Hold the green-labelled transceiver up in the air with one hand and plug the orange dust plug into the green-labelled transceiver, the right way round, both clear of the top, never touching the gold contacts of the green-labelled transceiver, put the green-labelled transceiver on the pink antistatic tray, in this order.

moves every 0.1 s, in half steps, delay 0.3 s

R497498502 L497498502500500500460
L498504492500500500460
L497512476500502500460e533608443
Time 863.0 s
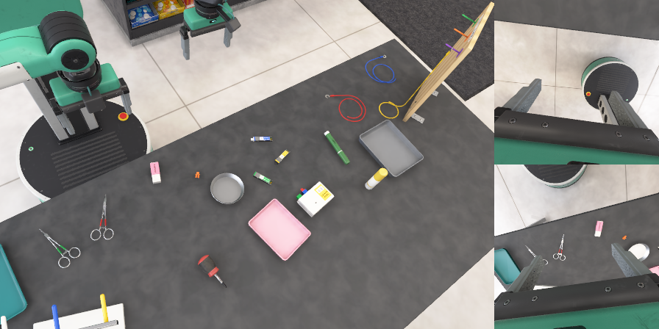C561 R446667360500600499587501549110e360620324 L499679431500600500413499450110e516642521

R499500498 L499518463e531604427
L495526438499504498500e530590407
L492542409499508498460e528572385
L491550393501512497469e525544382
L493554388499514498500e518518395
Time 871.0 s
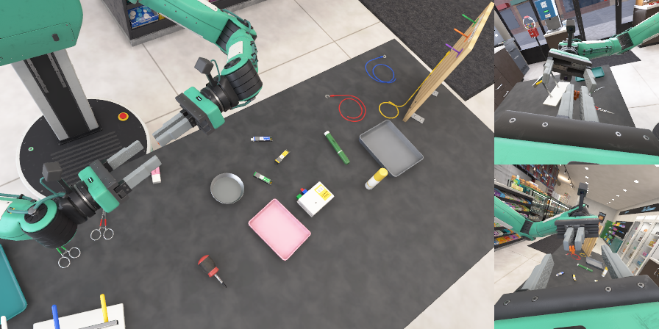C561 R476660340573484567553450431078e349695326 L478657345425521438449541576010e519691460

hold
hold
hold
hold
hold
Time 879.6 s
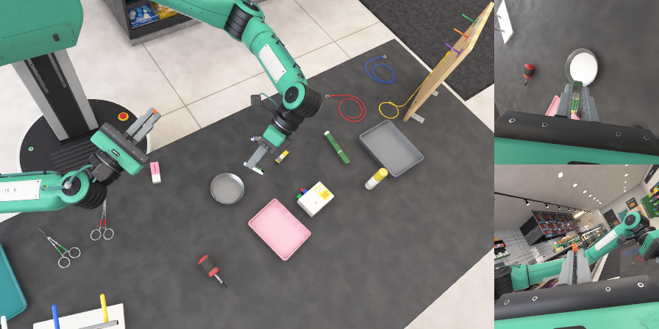C561 R476659365562467572578539451003e351700330 L530705360451573453528564571014e523682469

R500500512538468552500e512462486 L421410501466496521500
R501500509536468551500 L419410502473496517500
R504500507534468552500 L418410503479498512500
R508500505535468554500 L420414504486498508500e502490508
R514502501533470555500 L435430504491500505500e506484499
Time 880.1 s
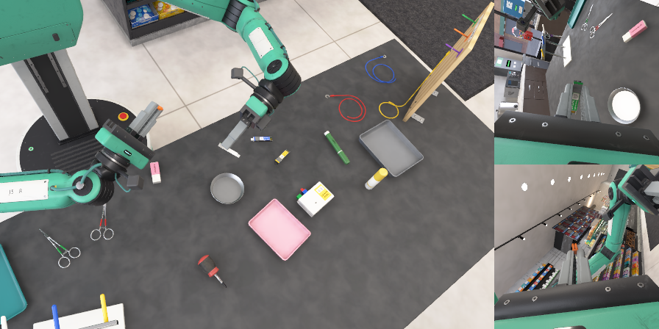C561 R476660369555467577556583495003e353691326 L512682359441540429508590544014e521687484

R520502495531472551500 L451450504
R527502491521480534500 L473474502
R529502487509490515500
R519502493
hold
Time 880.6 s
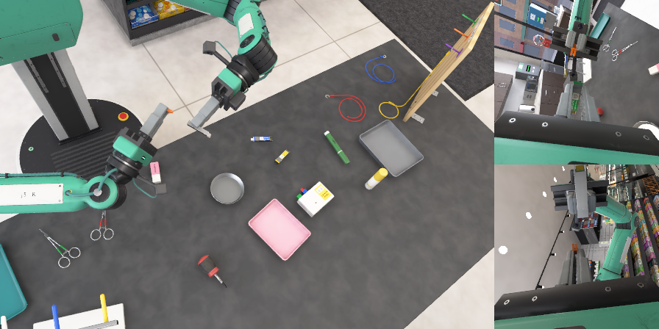C561 R481661368549468581508594533003e359682324 L495665360440530426502594535014e522685486

R496498500
R496496500500500500500
hold
R498498501500502500500
R498502501499508503500
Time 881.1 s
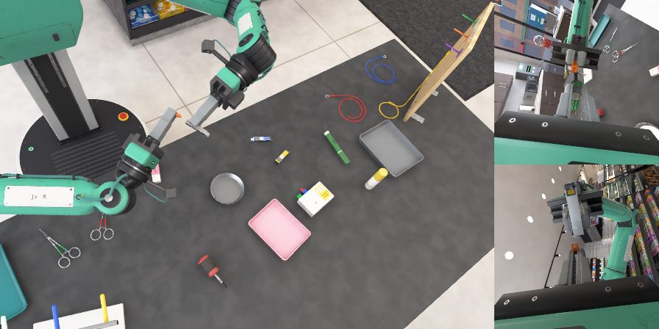C561 R484662367548468581503594535005e364680326 L495664360440530426502594535014e522685486

R499504503499516505500
R500504504498520508500
R500502504498520508500
R502504503498520508500
R502504503500520507500
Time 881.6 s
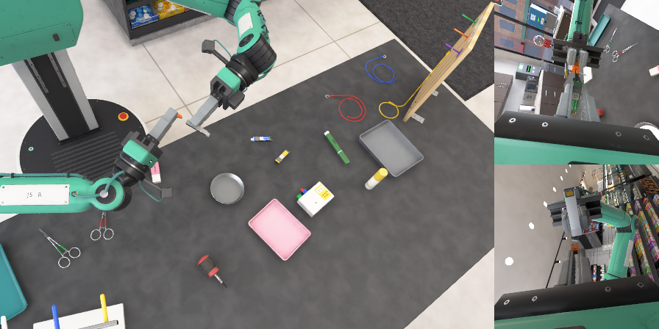C561 R485662367556470577503594534005e361680325 L495664360440530426502594535014e522685486

R503502501500512504500
R505500497
hold
R500498500
hold
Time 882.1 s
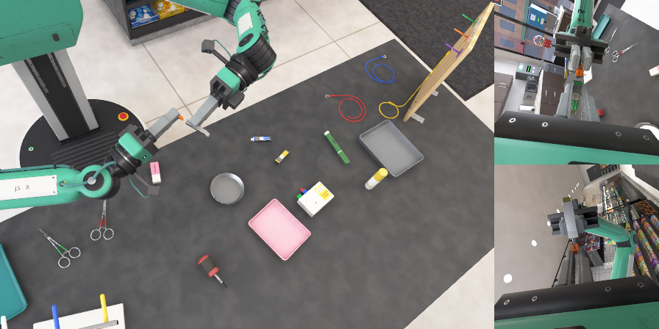C561 R486664367568474568502594533006e355682323 L495664360440530426502594535014e522685486

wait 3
R497498499
R499498498
R501500497
R502500499
R503500498
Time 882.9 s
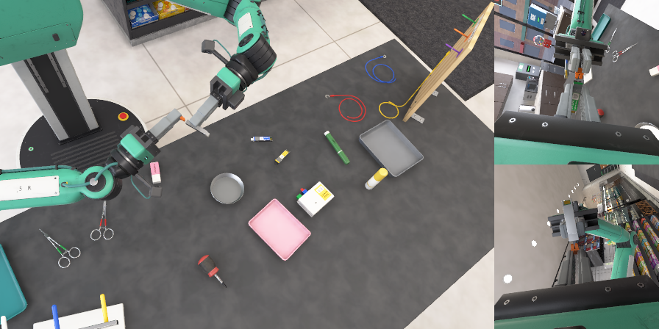C561 R487664367568474568502594533006e356681323 L495664360440530426502594535014e522685486

R503498498
R505498497500502500500
R505498497
R507498496
R507498496
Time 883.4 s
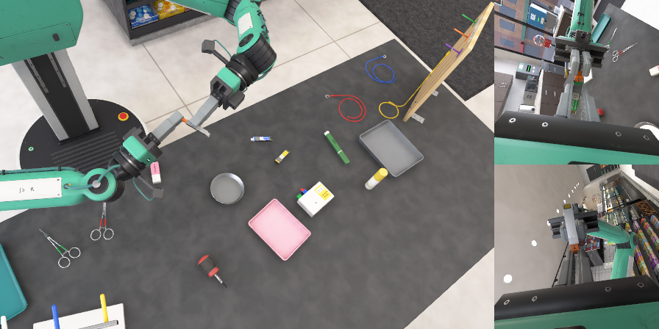C561 R488664366568474569502594533006e357681323 L495664360440530425502594535014e522684486

R509500495
R509500492
R509500492
R511500491
R496498500500500500500 L497498502500500500500
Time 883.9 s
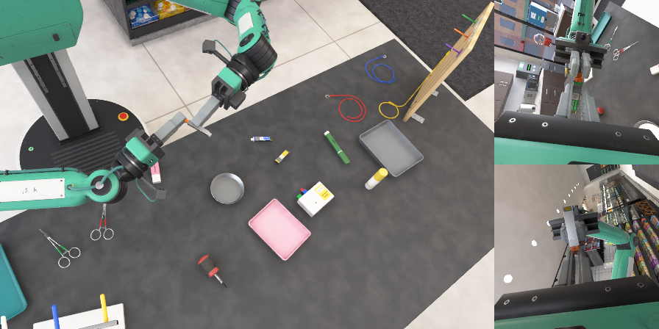C561 R490664366568474569503594533006e359681324 L496664360441530425502594535014e522684486

hold
R493496504
hold
L500498500
hold
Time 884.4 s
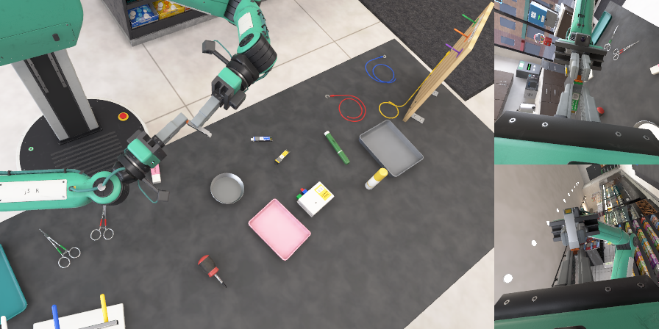C561 R490665365567474569502594533006e359681324 L496665360441530425502594535014e522684487

R500498500
R503498498
R505498497
R507498496
R507498496
hold
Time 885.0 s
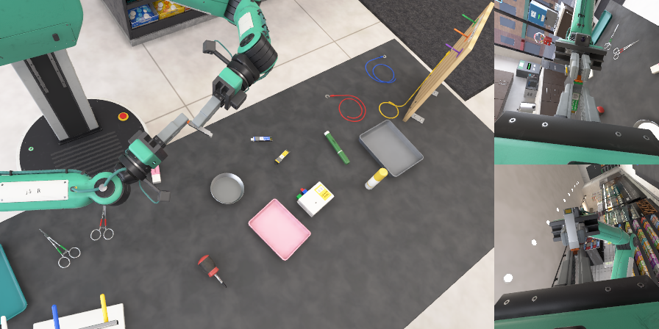C561 R491665365567474570502594533006e360681325 L497665360442530424502594535014e522684487

hold
R499498498
R494498501
R492498502
R492496502
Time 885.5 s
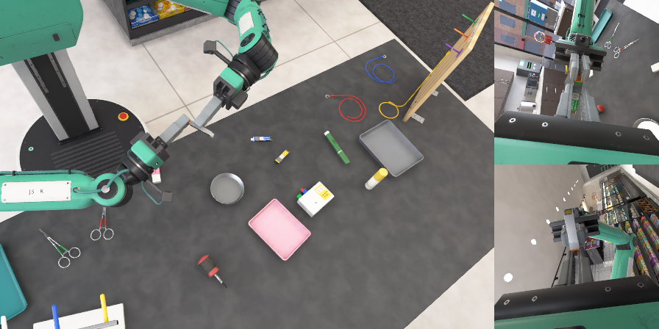C561 R492665365566474570502594533006e362681325 L497664360442530424502594535014e522684487

R492496502
hold
hold
R497498502500500500516
hold
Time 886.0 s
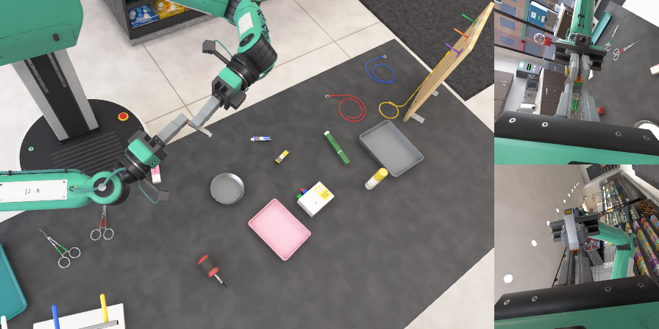C561 R491665365567474569502594533006e360681324 L496664360441529425502594535014e522684487

hold
hold
R493498497 L499496503502500499500
R478500483 L510498508511496503500
R459496464 L523502514522492505500
R443460453 L538520501543484509500
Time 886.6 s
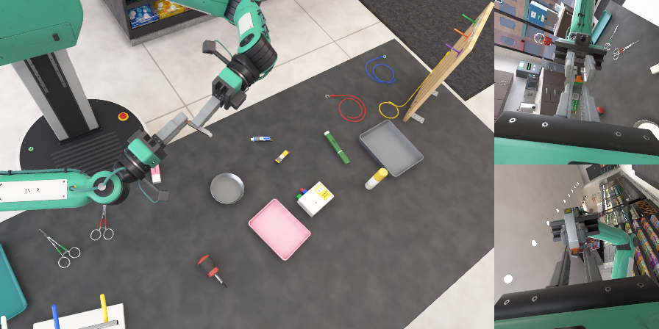C561 R491665365567474569502594533022e360681324 L496665360441530425502594535014e522684487

R439422453499500498528 L554538481559476513500
R449418463 L563552464564472513500
R467440476 L565560456560468510500
R482464490 L569564451555466506500
L569564449551464504500
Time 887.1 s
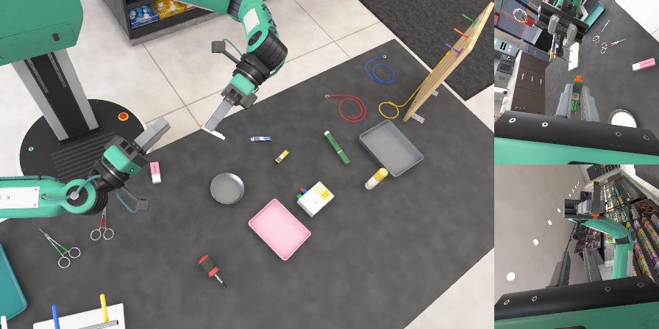C561 R480656356568474569503594533023e349677319 L505669359447547430490579561014e524678483

L567566445549462503500e498482408
L566566443546460503500
L567568445544458499500
L566570446545456496500
L562568448543454493500
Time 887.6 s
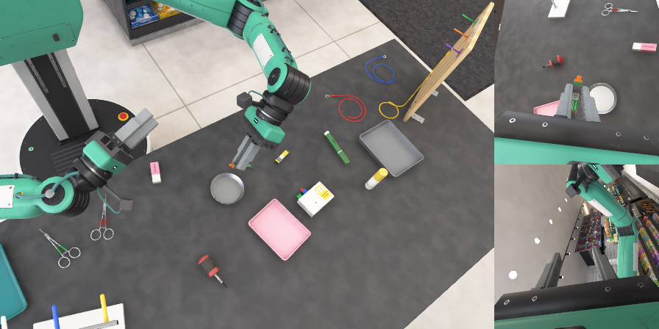C561 R476648353568474569503594533050e346672316 L524687346460576448461538584014e525674461

L560570452541452491500
L551578460539450488500
L541582468536450485500
L525574483523466488500
L509558495510486494500
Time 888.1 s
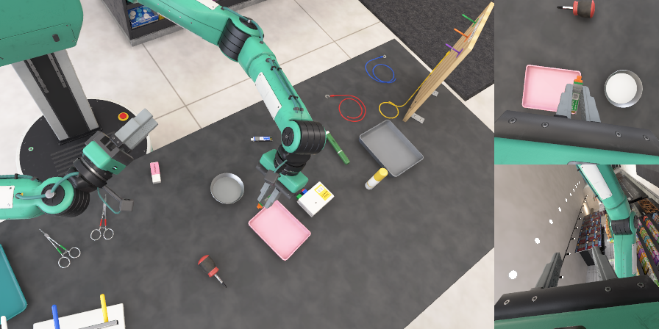C561 R476648352568474569503594533050e346672316 L542706332479593471429506570014e519669434

L500534500501496497500
L498512501
hold
L496496500500500500500
hold
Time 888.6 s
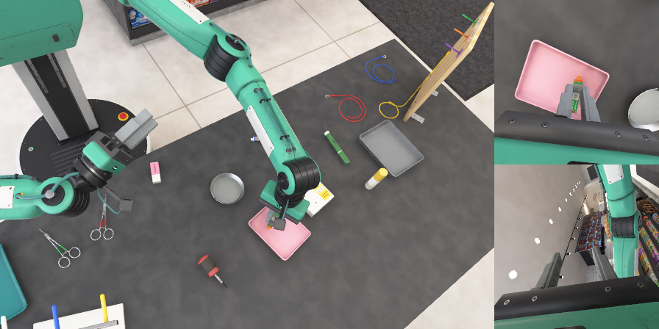C561 R476649352567474569503594533050e346672316 L548724327491599485413500550014e511670420

hold
R497498499
L495496503
hold
hold
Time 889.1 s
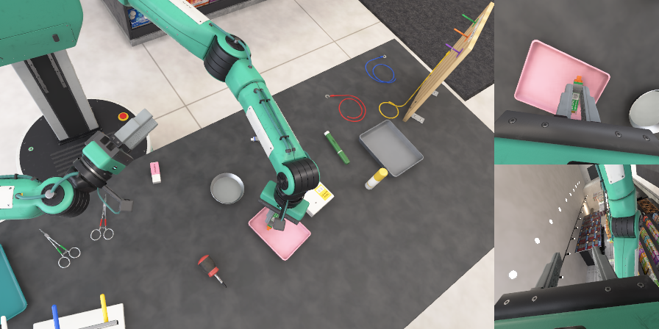C561 R476649352568474569503594533050e346672317 L548724327491599485413500550014e511670420

hold
L498500501
L498504501
L496506500
L496508500
L497508502
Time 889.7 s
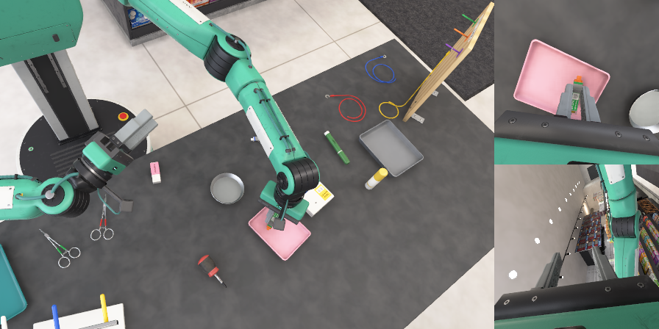C561 R476649352567474569503594533050e346672317 L548725327491598485413500550014e511671420

L497508502
L497508502
L497506502
L497504502
L497504502
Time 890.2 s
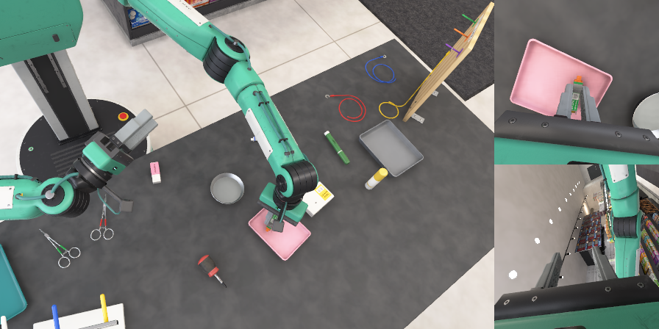C561 R476649352568474569503594533050e346672316 L548727327491598485413500550014e511672419

L497504502
L497504502
L497496502
hold
hold
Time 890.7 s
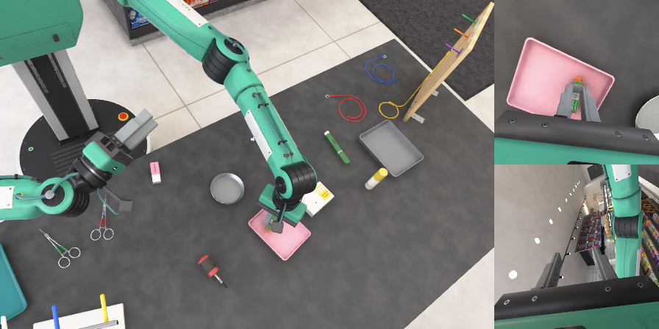C561 R476648352567474569503594533050e346672317 L548729327491598485413500550014e510673419

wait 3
L497498502500500500515
hold
L496496500
L496496500
hold
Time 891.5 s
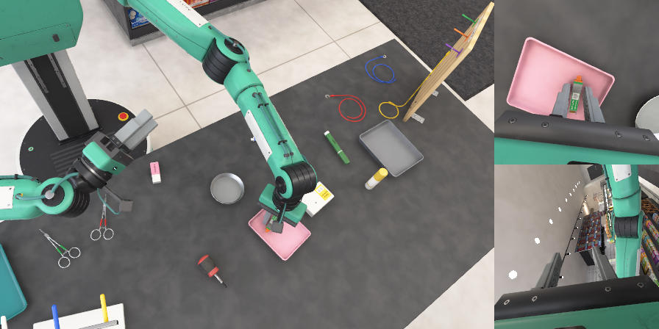C561 R476649352568474569503594533050e346672317 L548729327491598485413500550029e510673419

hold
L497474502
L492448507500500500532
L480420521
L470412535
L469424538
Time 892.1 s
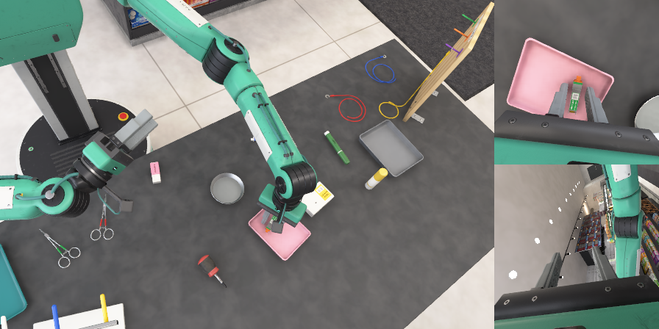C561 R476649352568474569503594533050e346672317 L548728327491598485413500550029e511672419

L473446533500500500500
L481472519
hold
hold
hold
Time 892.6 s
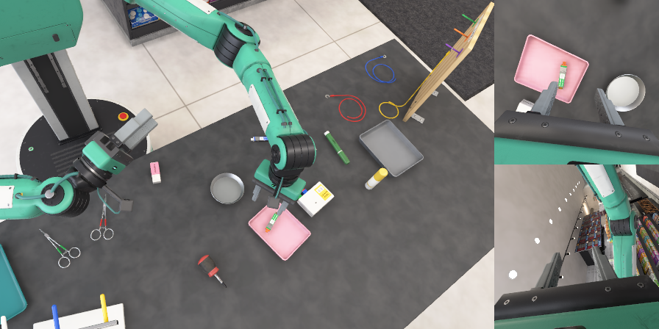C561 R476648352567474569503594533050e346672316 L542709335492598485413501550061e518669431

hold
hold
hold
hold
hold
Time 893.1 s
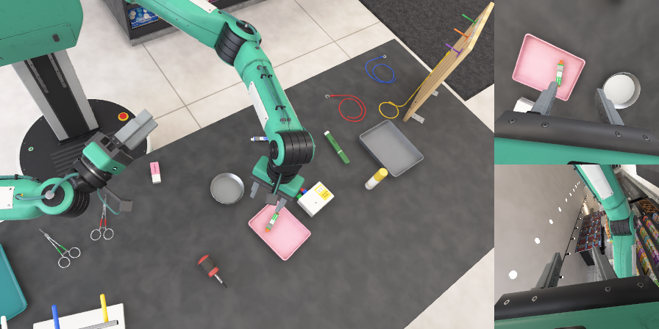C561 R476649352567474569503594533050e346672316 L542708335491598485413500550061e518669431

hold
hold
hold
hold
hold
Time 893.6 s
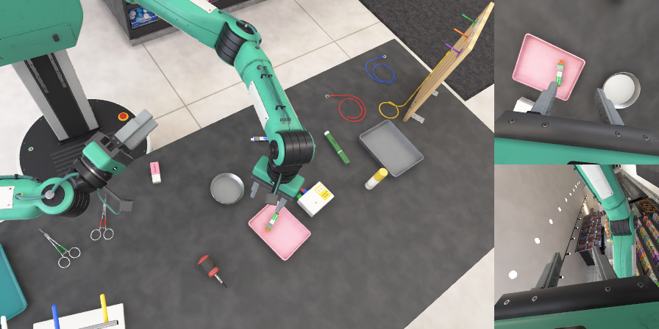C561 R476649352567474569503594533050e346672316 L542708335491598485413500550061e518669431

done
